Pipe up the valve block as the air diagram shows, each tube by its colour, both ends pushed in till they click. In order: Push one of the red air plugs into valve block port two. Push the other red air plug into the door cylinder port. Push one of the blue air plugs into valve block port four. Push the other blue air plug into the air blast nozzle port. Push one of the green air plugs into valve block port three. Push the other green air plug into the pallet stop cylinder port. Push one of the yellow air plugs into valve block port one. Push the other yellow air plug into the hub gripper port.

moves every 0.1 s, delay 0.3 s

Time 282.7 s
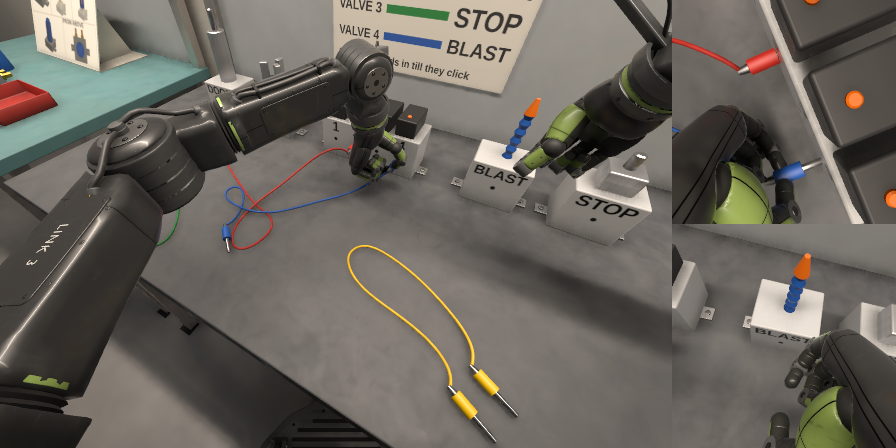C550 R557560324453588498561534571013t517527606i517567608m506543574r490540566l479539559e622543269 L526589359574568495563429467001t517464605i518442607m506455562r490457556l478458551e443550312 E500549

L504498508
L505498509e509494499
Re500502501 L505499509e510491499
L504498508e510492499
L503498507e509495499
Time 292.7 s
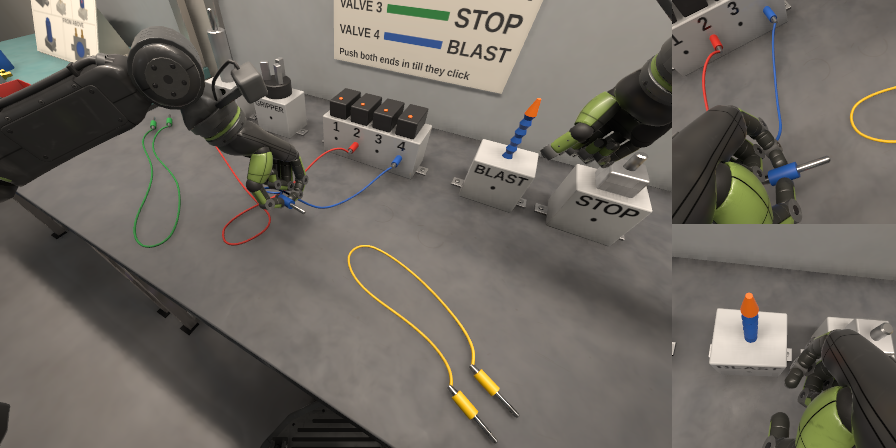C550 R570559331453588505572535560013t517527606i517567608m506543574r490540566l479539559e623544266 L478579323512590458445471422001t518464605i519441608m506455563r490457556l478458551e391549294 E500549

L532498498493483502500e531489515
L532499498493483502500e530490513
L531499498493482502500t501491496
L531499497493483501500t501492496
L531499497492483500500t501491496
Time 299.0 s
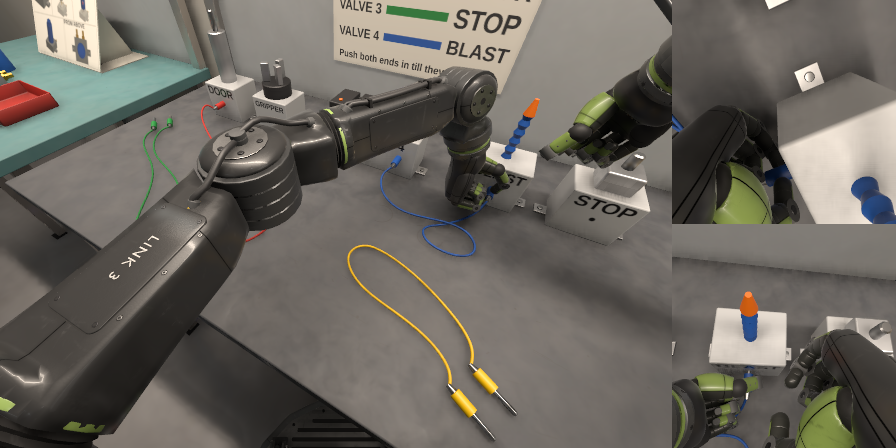C550 R569560331453588506572534560013t517527606i517567608m506543574r490540566l479539559e623544267 L570589340586548482545412483000t517463604i518441608m506455563r490457556l478458551e474548305 E500549

hold
hold
hold
L498498502t504487493i503514492
L497498500t501495498i501505498
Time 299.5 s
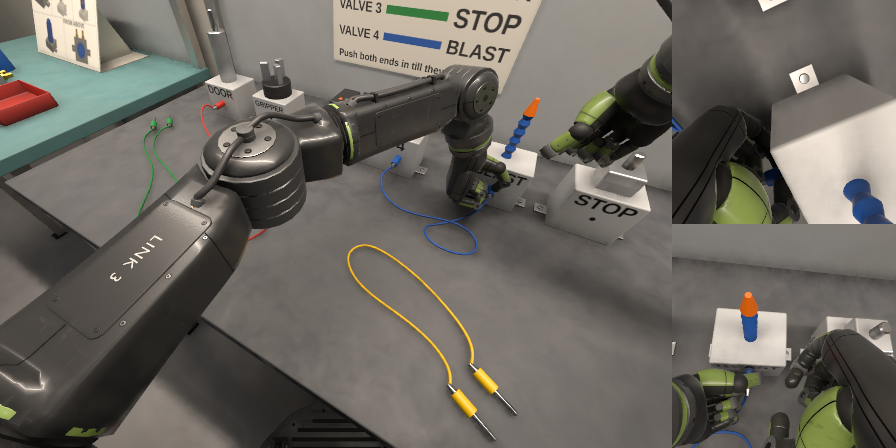C550 R569559331453588506572534560013t517527606i517567608m506543574r490540566l479539559e623544267 L570588341586548482545413483000t517463604i518441608m506455563r490457556l478458551e476546305 E500549

L497498499500500499500t500501500i500499500
L497498499t500503501i500497500
L497498499t500505500i500496499
L495497499t500507500i499494499m500501505r500502504l500502503
L490494499t500507501m500502507r500501504l501503505
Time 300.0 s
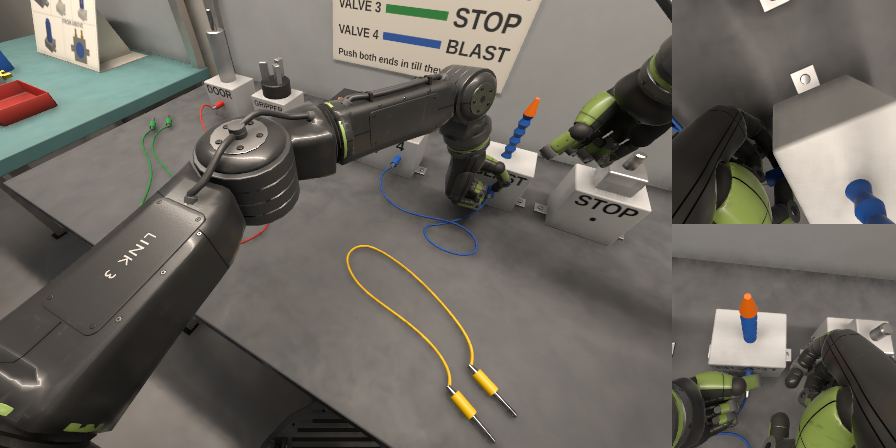C550 R569560331453588505572535560013t517527606i517567608m506543574r490540566l479539559e622544266 L570588341586547482545412483002t516464605i518439608m506455563r490457556l478458551e473546305 E500549

L483490499t501504501m500502507r500502507l501503505
L477487492502503502500i500500501m500500506l501501504e476487507
L472485483503505504500i500501500m500500504r500500503l500500504e470483507
L464483478504507504500m500500503r500500502e462480507
R498499499 L456483478504508505500r500500502
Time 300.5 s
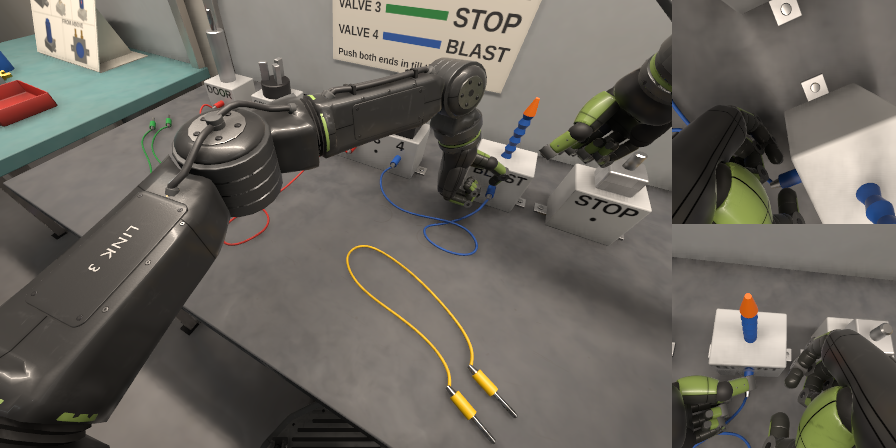C550 R569559331453588505572535560013t517527606i517567608m506543574r490540566l479539559e622544266 L564585340586547482545412482013t517473606i517433607m506457570r490459562l479461556e468545307 E500549

R494500501500500499500 L451486483505509506500
R488501503501500498500 L451488489505509505500r500500502
R477504506502500497500 L451489494505509505500
R466506509503500497500 L450490496505509505500
R458508511503500497500 L451490496505509505500e463491494
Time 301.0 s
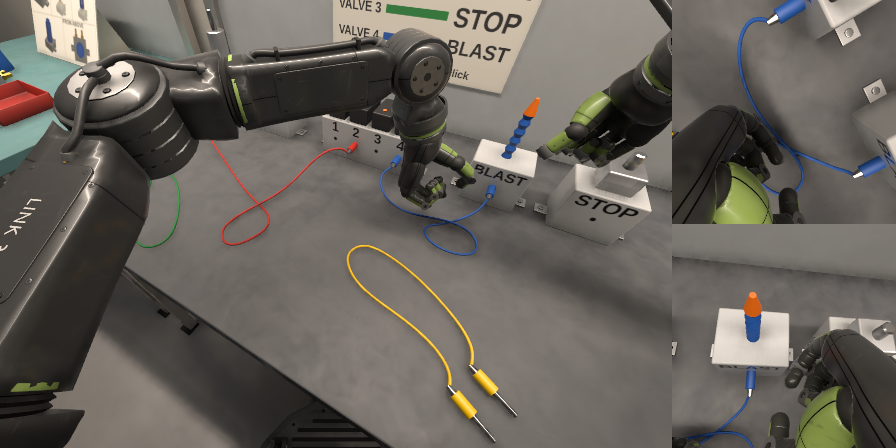C550 R568560332454588506572534560013t517527606i517567608m506543574r490540566l479539559e622544267 L543578331579557476549419468012t517473606i517434608m506457574r490459565l478461559e447535310 E500549

R453509513503500497500 L451491495505509505500e462490491
R450510513503500497500e471489535 L452491495506509505500
R450509513503500497500e469484532 L452490495506509504500
R451509514503500496500e465489533 L452490495506509504500
R451509514503500496500e461488531 L452491495506509504500
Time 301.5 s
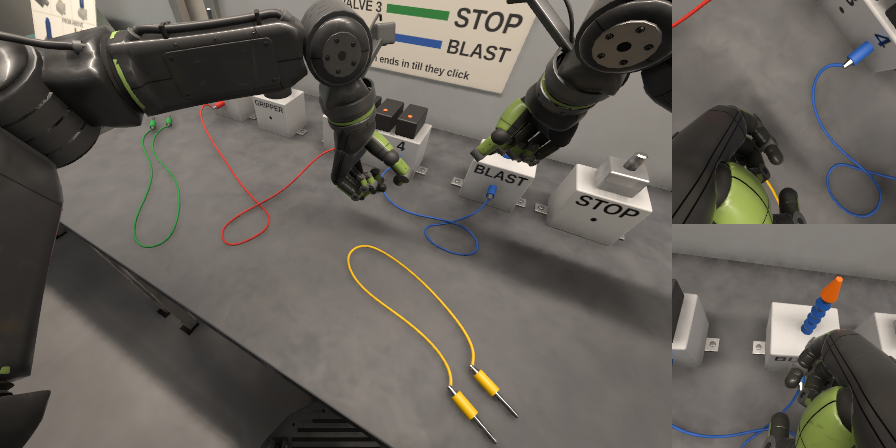C550 R548564338459591510574527562013t517527606i517567608m506543574r490540566l479539559e613543281 L517574328569566470549427453012t517473606i517434608m506457574r490459566l478461559e425530307 E500549

R451510514503500497500e459485527 L452491496506509504500
R451509513503500497500e458489525 L452490495507508504500
R451509513503500497500e454496525 L452490495507508503500
R452510513503501497500e452499522 L453491495507508503500
R452510514503501497500 L453491496507508503500
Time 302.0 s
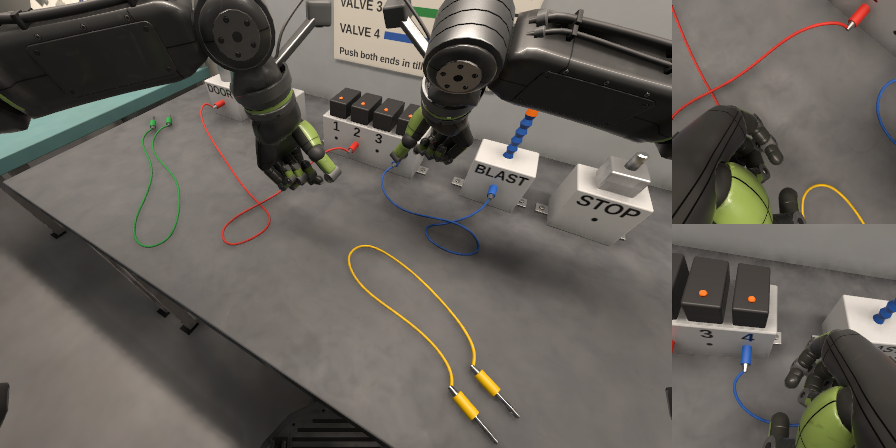C550 R522570345465593515575519563013t517527606i517567608m506543574r490540566l479539559e594535298 L491569326559574469545437437012t517473606i517434608m506457574r490459566l478461559e405528298 E500549

R453510513503500497500 L453490496506508503500
R452510513503500497500 L453490495506508503500
R453511513503500497500 L453491495507508502500
R455514512503500497500e450505504 L454491495507508502500
R460516512504500497500 L455491495507508502500
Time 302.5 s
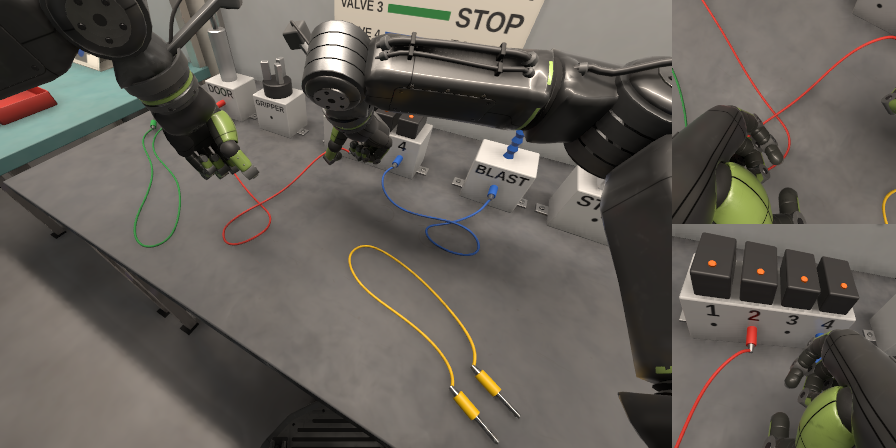C550 R494576354472594520577510563013t517527606i517567608m506543574r490540566l479539559e562535310 L462565324550582471537450422012t517473606i517434608m506457574r490459566l478461559e383532281 E500549

R470516509504500497500 L459491496508508502500
R480516506503500497500 L465493496507508502500
R490511503503500498500 L477495497506507501500
R497506501502500499500 L487496498504505501500
R501502499 L494497499
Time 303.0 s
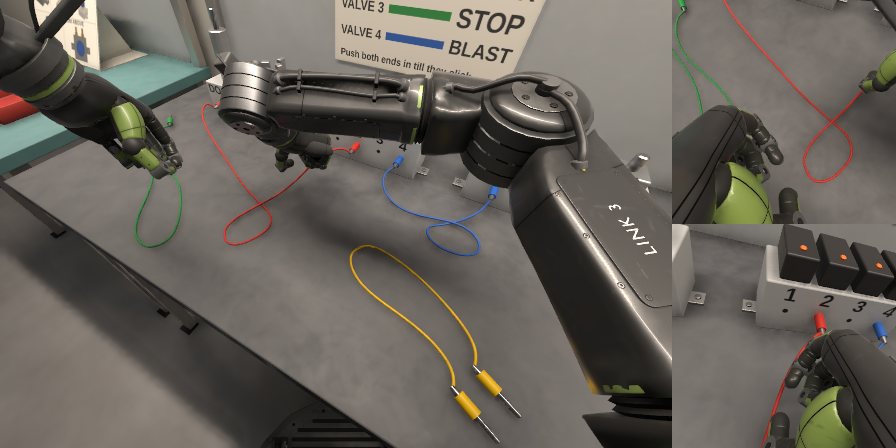C550 R476584360477594524577502563013t517527606i517567608m506543574r490540566l479539559e543538311 L440561323544586475527461412012t517473606i517434608m506457574r490459566l478461559e373537267 E500549

hold
hold
hold
hold
hold
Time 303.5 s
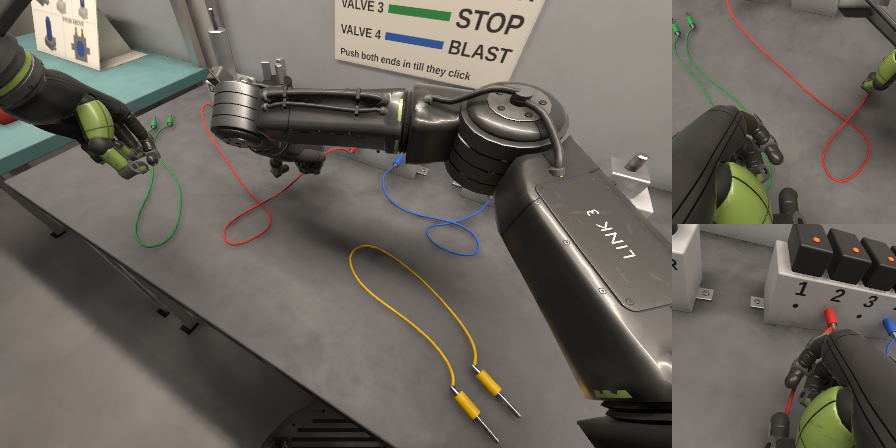C550 R474587360479594526577500563013t517527606i517567608m506543574r490540566l479539559e538540311 L434560322541588477522465409012t517473606i517434608m506457574r490459566l478461559e369540261 E500549

L503499499
L504499499
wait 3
B500501500
B501504499
B502509497
R500499499 B502515495
